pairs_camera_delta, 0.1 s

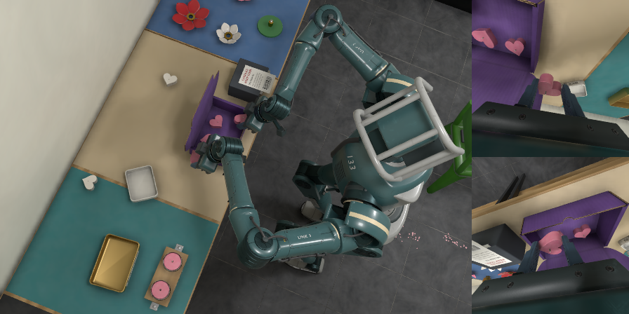R 27 -124 1665, -47 11 88, -43 84 -33, 44. L -118 3 1573, -48 13 87, -35 88 -33, 45. Base. Camera 1618, 8 -34 -94

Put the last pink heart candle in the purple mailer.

R: position x=-7 y=+0 z=+1 rotation rx=-0.1 ry=-1.6 rz=-4.3 grip=-3 | L: position x=+0 y=+0 z=+0 grip=-3 | base forward=+0 left=+0 turn_left=+0.0
